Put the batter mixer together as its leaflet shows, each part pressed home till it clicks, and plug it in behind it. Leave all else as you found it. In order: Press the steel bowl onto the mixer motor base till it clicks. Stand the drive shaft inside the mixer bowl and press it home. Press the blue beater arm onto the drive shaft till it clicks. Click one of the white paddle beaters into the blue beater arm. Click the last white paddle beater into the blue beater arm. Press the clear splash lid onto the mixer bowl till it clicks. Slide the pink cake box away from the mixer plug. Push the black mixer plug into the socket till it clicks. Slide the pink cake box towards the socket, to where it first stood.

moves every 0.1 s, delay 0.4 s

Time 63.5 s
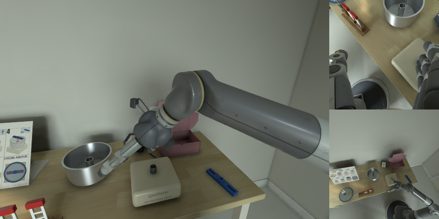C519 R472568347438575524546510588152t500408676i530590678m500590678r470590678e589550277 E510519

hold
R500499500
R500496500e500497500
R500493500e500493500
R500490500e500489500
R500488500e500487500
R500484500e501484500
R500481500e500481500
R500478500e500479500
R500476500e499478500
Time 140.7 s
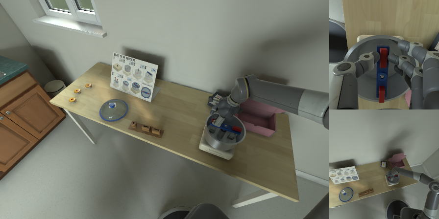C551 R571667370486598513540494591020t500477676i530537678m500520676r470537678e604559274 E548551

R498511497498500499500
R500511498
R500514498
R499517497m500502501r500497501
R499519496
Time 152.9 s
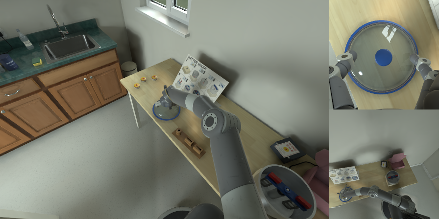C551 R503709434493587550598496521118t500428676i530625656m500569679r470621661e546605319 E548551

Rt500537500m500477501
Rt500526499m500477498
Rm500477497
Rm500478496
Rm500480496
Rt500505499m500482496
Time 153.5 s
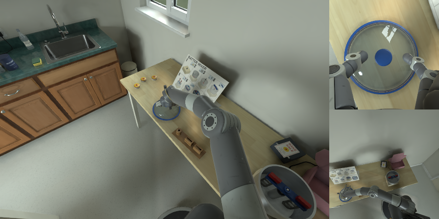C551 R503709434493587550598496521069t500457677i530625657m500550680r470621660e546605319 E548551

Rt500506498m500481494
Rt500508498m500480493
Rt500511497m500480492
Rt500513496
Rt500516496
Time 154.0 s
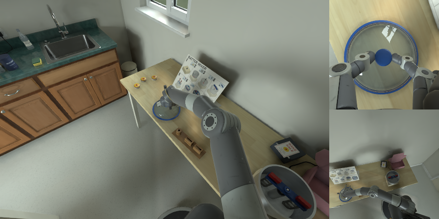C551 R503709434493587550598496521032t500469676i530625657m500524676r470621660e546605319 E548551

Rt500515495i500496503m500484495r500502498
Rt500529489i500493506m500464483r500498501
Rt500540481i500493506m500449469r500495504
Ri500492506r500493505
R501495500i500492506m500448468r500495504
R501486500t500538482i500492506r500497502
R500474500i500492505r500499500e506485497
R500463499i500492505r500499500e507479496
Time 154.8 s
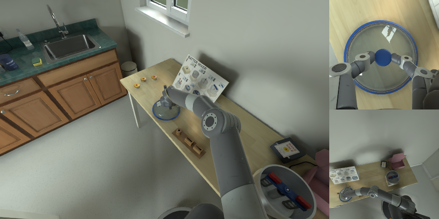C551 R503709434492587550598496521029t500470676i530620661m500523676r470616665e546605319 E548551

R500458499i500492505r500496502e505476495
R500456500i500492505r500493504e504476494
R500456500i500492504r500492504e503477494
R500456500e503478493
R501456498i500495502r500495502e503479493
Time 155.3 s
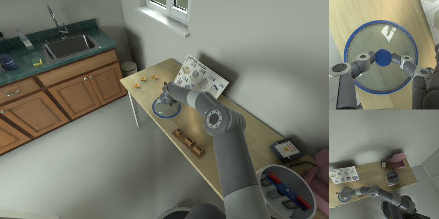C551 R503699434493586550598496521029t500471675i530608669m500523676r470608670e548598318 E548551

R502456497i500496502r500495502
R505456494
R509457489
R514460483
R519465477500501500500
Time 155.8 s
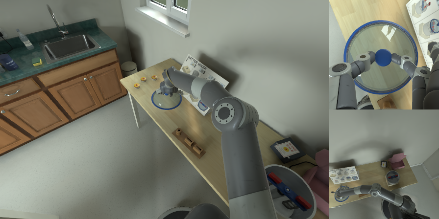C551 R503675433493586550598496521029t500471675i530597675m500523676r470599674e550585314 E548551

R525471472e526465476
R529480467e529467473
R533488463
R533494461499501500500
R534498460
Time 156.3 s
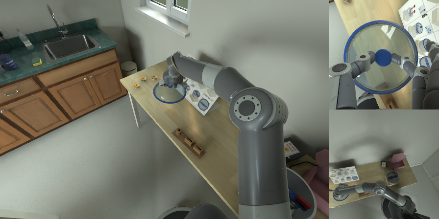C551 R509652426493586550598496520029t500471675i530595676m500523676r470596676e556568305 E548551

R534500460
R535501460e521479466
R535500460499501501500e519481466
R534500460e516482465
R534500460e513483464
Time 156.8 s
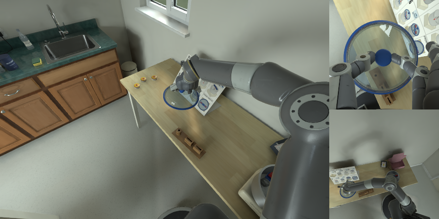C551 R526646406494586551598496519029t500471675i530594676m500523676r470596676e570550288 E548551

R534501461499501500500e511485464
R534500461e510486464
R533500462e510488464
R532500463e506489466
R530500466e504491468
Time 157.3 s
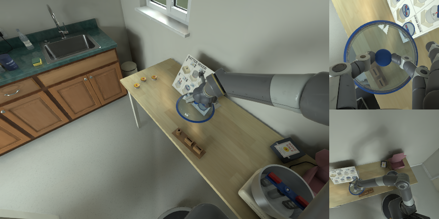C551 R545646384494586550598497518029t500471675i530594676m500523676r470596676e578539268 E548551

R528500468499501500500e506494470
R526500469e508496470
R526500470e509498471
R526500471500500500500e509499471
R525500471e510501470
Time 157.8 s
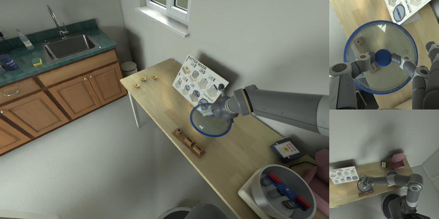C551 R563646364494586550598496517029t500471675i530594676m500523676r470596676e581532248 E548551

R525500471500501500500e511503469
R526500470e512504468
R527500469
R529500466
R531500464499501501500
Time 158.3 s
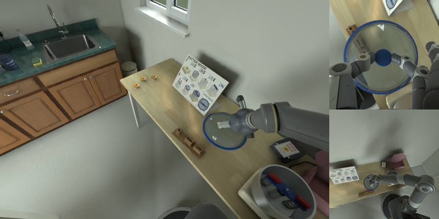C551 R577646347495586550599496516029t500471675i530594676m500523676r470596676e586530231 E548551

R533500463t500537483m500447467r500499501
R533500462
R534500461500501500500e507518454
R534500460e505519454
R533500460499501500500e502520457
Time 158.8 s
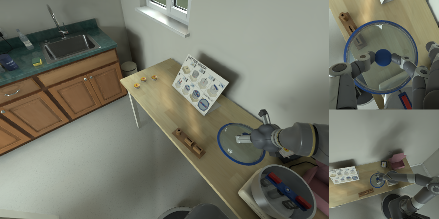C551 R593646329495586550599497515029t500471675i530594676m500523676r470596676e592534211 E548551

R534500461
R534500461
R533500462499501500500
R532501464
R528503469
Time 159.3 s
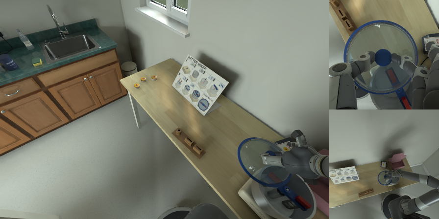C551 R611646307496586551599497514029t500471675i530594676m500523676r470595677e596544185 E548551

R517509480
R508512491e504506495
R503508498
hold
R500500500
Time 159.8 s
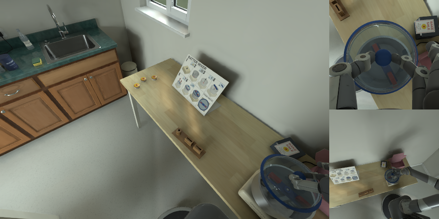C551 R628647287496586550599497513029t500471675i530594676m500523676r470595677e593554167 E548551

R499500500500501500500
hold
hold
R501506496
R501512494
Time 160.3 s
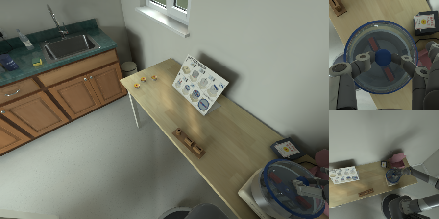C551 R631650285496587550599497513029t500471675i530594676m500523676r470595677e594556166 E548551

R500514495
R500514497
R500514499
R499514500
R499513500
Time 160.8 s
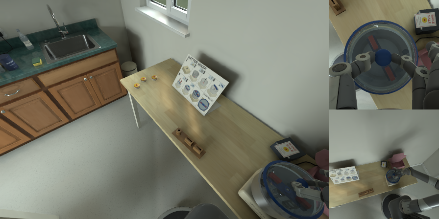C551 R631653283497587550599497512029t500471675i530594676m500523676r470595677e594556166 E548551

R500511501
R500510501
R500510502
R501514504499500500500t500538481m500449469
R501516504
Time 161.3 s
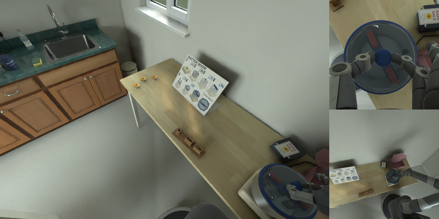C551 R631661283497586550599497512029t500471675i530594676m500523676r470595677e597558167 E548551

R501516504
hold
R501515504
hold
R501514504t500529489m500460481
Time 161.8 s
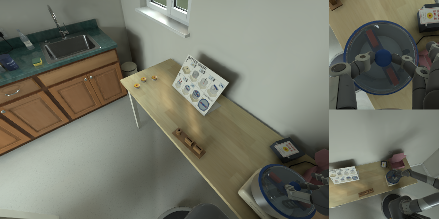C551 R631663284497586550599496512029t500471674i530594676m500523675r470595677e600558169 E548551

R501508502t500510497m500485496
R501502500t500499500m500500501e499502497
R501501500t500498500m500501500
R500501500t500498500m500503500
R500501500
R500500500
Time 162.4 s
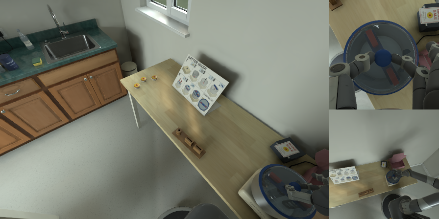C551 R631663283497587550599497512030t500469674i530594676m500523675r470595677e599557168 E548551

R500493500
R500485500
R500477500
R500470500i500510495m500503501r500510495
R500468500t500499501i500519490m500505502r500517491
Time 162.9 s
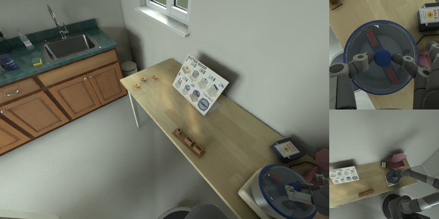C551 R631662283497587550599497512036t500467674i530594676m500526675r470595677e598558167 E548551

R500470500t500498501i500523486m500506502r500521487
R500476500i500519487r500519487
R500484501i500511491m500503501
R500493501t500499501i500509492r500509493
Ri500505496
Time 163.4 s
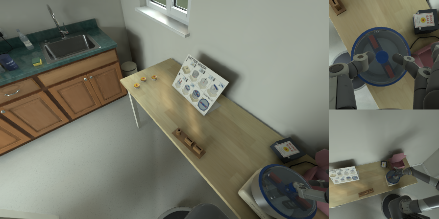C551 R631648283497587550599496512040t500466675i530608670m500529677r470606671e592555165 E548551

R500500500i500505496r500503497
Rm500501500
B500500499
Rr500504497 B500500490
B500500478
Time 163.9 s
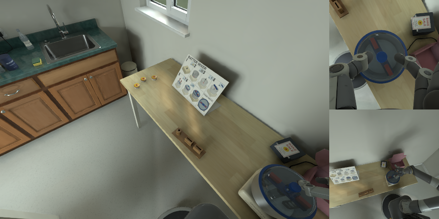C551 R631642283497587550599497512045t500465676i530622659m500533678r470623659e589554164 E548551

Rr500503497 B500500473
Rr500501499 B500500481
B504500488
B515500482
B528499466
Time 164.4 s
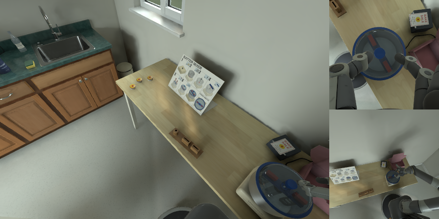C551 R631642283497587550599497512046t500464676i530623658m500533678r470624657e589554165 E548551

R504501501 B540498450
R503501500 B547498441
B551497437
B549497437
B544498445
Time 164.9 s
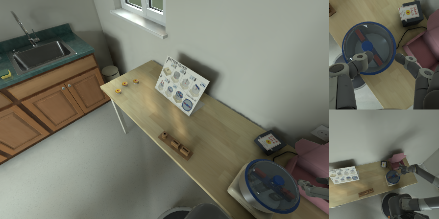C551 R631641283497587550599496512046t500464676i530623658m500533678r470625657e589554164 E548551

B534499458
B522499473
B509500488
R497499500
R498499500
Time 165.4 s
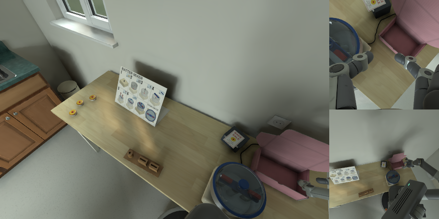C551 R631642282497587550599497512046t500464676i530623658m500533678r470625657e588554164 E548551

Re501502498
hold
hold
hold
hold
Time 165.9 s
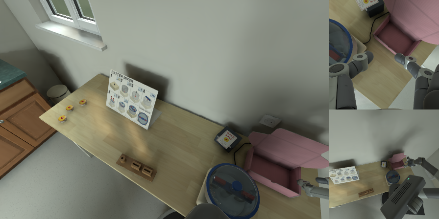C551 R631641283497587550599497512046t500464676i530623658m500533678r470625657e589554164 E548551

hold
hold
E498500
E481502
E452506
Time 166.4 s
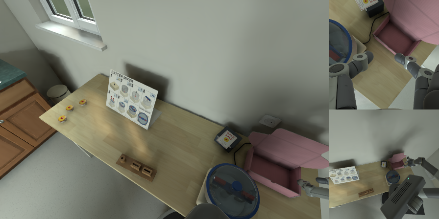C551 R631642283497587550599497512046t500464676i530623658m500533678r470625657e589555164 E548551

E418510
E389513
E373515
E371515
E383513
E410510
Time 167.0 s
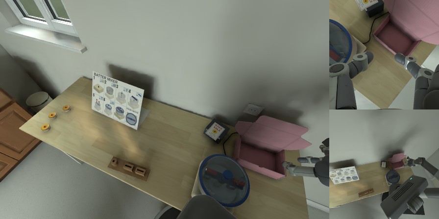C552 R620641304489587548596497528046t500464676i530623658m500533678r470625657e599554180 E538552

E445506
hold
hold
hold
hold
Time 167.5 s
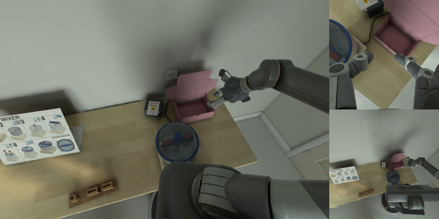C556 R553640364462587532559497580046t500464676i530623658m500533678r470625657e611553252 E501556

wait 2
Rt500499500
Rt500492503i500497502m500508503r500495504
Rt500473506i500488509m500522504r500484512
Rt500455503i500480514m500542503r500473518
Rt500452498i500476514m500544499r500471517
Rt500465495i500483508m500532497r500479511
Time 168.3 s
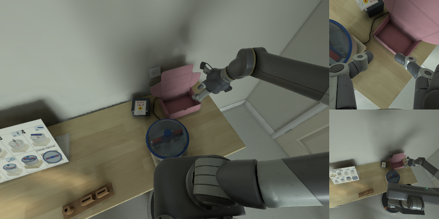C557 R540640369459587528552497585046t500464676i530623659m500534678r470625657e608553263 E496557

Rt500480494m500520495
Rt500491497m500510497
Rt500495498i500500499
Rt500502500i500502498m500498499r500497500
Rt500505500i500493501m500488503r500490502
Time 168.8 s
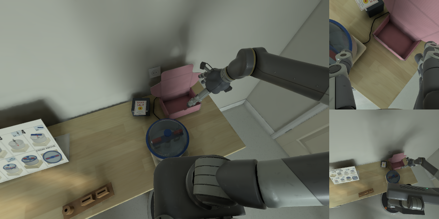C557 R540640369459587528552497585146t500414678i530591680m500583680r470593677e608553263 E496557

Rt500516505i500476507m500476506r500476507
Rt500518505i500476506m500476505r500476506
Rt500518505i500476505m500476504r500476505
Rt500514503i500484502m500483502r500484502
Rt500511501i500487500m500487500r500488500
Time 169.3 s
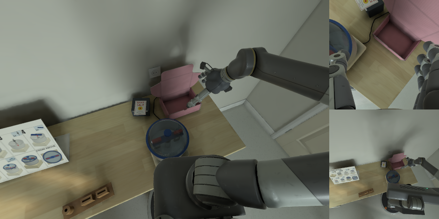C557 R540640369459587528552497585147t500413677i530587678m500583679r470585679e608553263 E496557

Rt500509500i500490499m500491499r500491499
Rt500509499i500492498m500493498r500493498
Rt500511498i500492498m500493498r500493498
Rt500513498i500492498m500493498r500493498
Rt500515497i500492498m500493498r500492498
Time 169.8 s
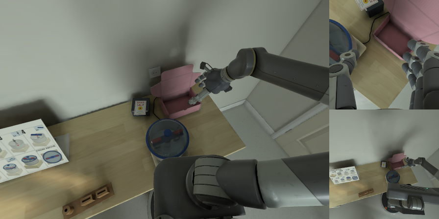C557 R540640369459587528552497585096t500433682i530557684m500553684r470556684e608553263 E496557

Rt500516495i500492497m500493497r500492497
Rt500513496i500493497m500494497r500493497
Ri500494497r500494497
R500502502501499499500
R501505504501498499500t500502499i500498499m500499499
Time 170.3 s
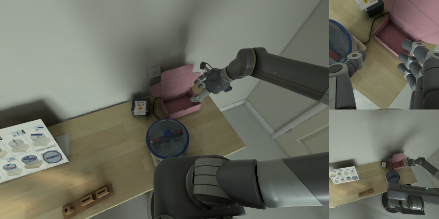C557 R540640369459587528552497585069t500450680i530544681m500542681r470544681e608553263 E496557

R502508505501498498500
R503511507502497497500
R502513508503496496500
R503515510504495496500e497497513
R504517511504493495500e496496515
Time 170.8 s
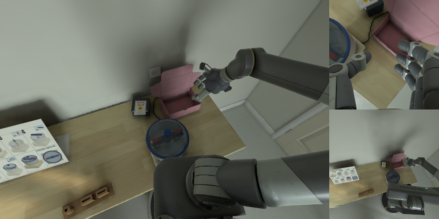C557 R541641370460587528550495586053t500461676i530537678m500537678r470537678e609553264 E496557

R505519512504493494500e495496517
R505521513505492493500e495496518
R505523513506491492500e494496520
R506524513506490491500e492495521
R507524513507489491500e490495522
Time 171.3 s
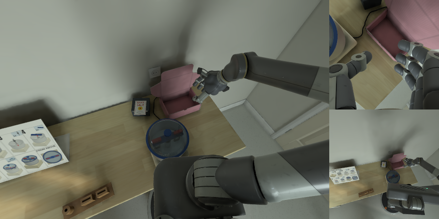C557 R543650375463588530540486591052t500461676i530537678m500536678r470537678e608552271 E496557

R507525514507488490500e489495522
R508525513507486490500e487495524
R508524513507485489500e486494524
R509523513508485488500e484493524
R509522512508483488500e482493523
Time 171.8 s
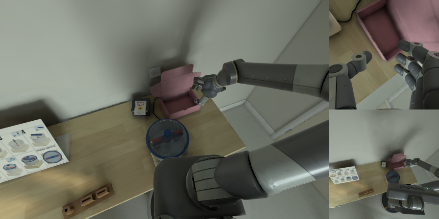C557 R546663383471590533519471594052t500461676i530537678m500536678r470537678e605551282 E496557

R509520511508482488500e481493522
R509518511508482488500e480493522
R509516510508481488500e478492521
R509514509508480487500e477492520
R508511509508480487500e476493519
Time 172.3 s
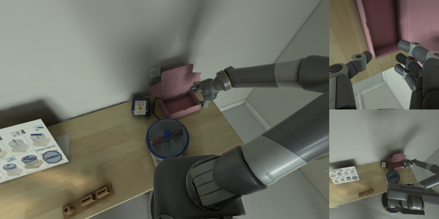C557 R551676390479590538482458589052t500461676i530537678m500536678r470537678e598549296 E496557

R508508508507479488500e475492517
R508506507506479488500e476493515
R508503507507479488500e476493514
R506502506506479489500e476493512
R506499505506479489500e476493510
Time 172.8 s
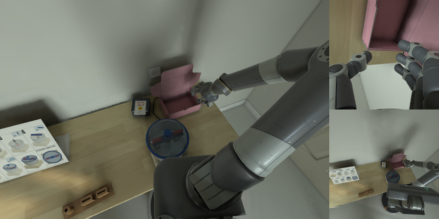C557 R556685396483588545441455567052t500461676i530537678m500536678r470537678e588546307 E496557

R505498504506478489500e476493509
R504496503505480490500e479494507
R504495502504482491500e481494505
R504494501504482491500e481495504
R503494501504483492500e482495503
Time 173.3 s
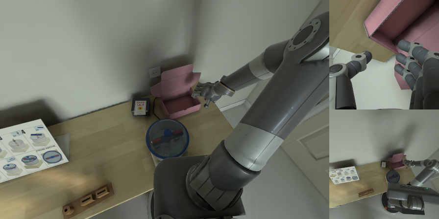C557 R559686399483586548412465531052t500461676i530537678m500536678r470537678e575542314 E496557

R502494500503484493500e484496503
R502493499502485493500e486496502
R501493499502487494500e487496500
R501494498502488495500e488497500
R501494498502489495500e490497500
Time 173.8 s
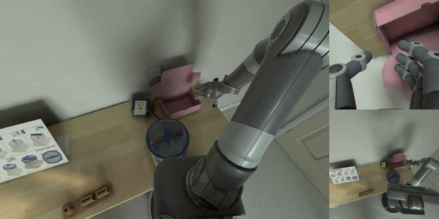C557 R561683400479585549402479495052t500461676i530537678m500536678r470537678e565539317 E496557

R501494499502491496500e492497500
R501495499501493497500e493498500
R500497498501494498500e494499500
R500498499500495498500
R500498499
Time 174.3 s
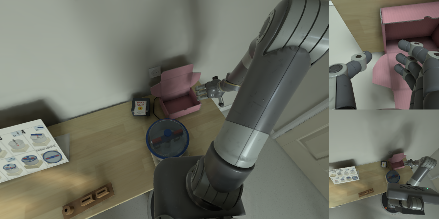C557 R562679399477585547405490471052t500461676i530537678m500536678r470537678e558537317 E496557

hold
hold
hold
R498508505t500505500i500495500m500496500r500495500
R496516509501499500500
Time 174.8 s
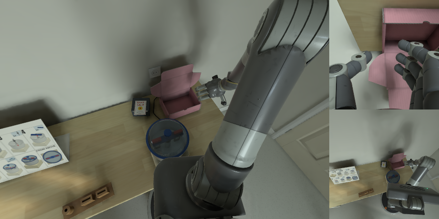C557 R562678398476586546407494463052t500461676i530537678m500536678r470537678e555537317 E496557

R494524514t500501500i500499500m500500501r500499500
R493528517t500504499i500499500m500498500r500499500
R490530518t500501500i500499500m500498500r500499500
R491529517t500503500m500498500
R493523514t500505499i500497499m500498499r500497499
R496516510t500499500i500501500m500499500r500500501
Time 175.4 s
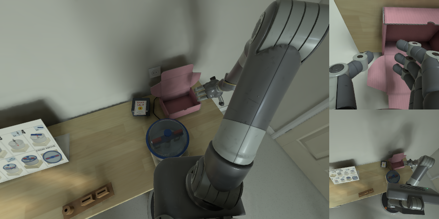C557 R560684402475585546408494462045t500465676i530533678m500533678r470533678e557541322 E496557

R498508505t500499500i500499500r500499500
R499502502500500500500i500500501
hold
hold
R498507503500499500500t500503500i500496500m500496500r500496500
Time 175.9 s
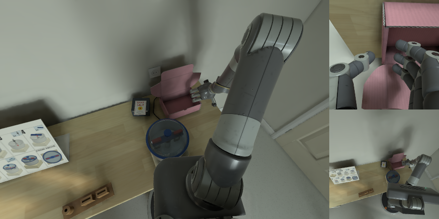C557 R556698410475585546408494462040t500468675i530531677m500531678r470531678e560552333 E496557

R496514507t500504500i500494499m500495500r500495500
R494518510500499499500
R494518511500499499500t500504500i500495500m500495500r500495500
R495517509501499499500t500504500i500496500m500495500r500495500
R496514507501499500500t500504500i500496500m500495500r500495500
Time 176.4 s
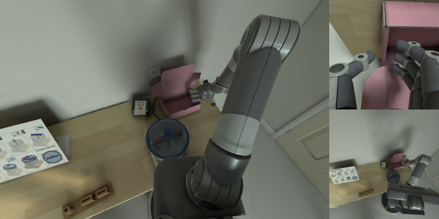C557 R556700411475585546408494462041t500467675i530531678m500531678r470531678e560553335 E496557

R498508504500499500500t500504500i500495500m500495500r500495500
R500502502t500504500i500496500m500495500r500495500
Ri500496500m500495500r500495500
Rt500504500i500496500m500495500r500495500
Ri500496500m500495500r500495500
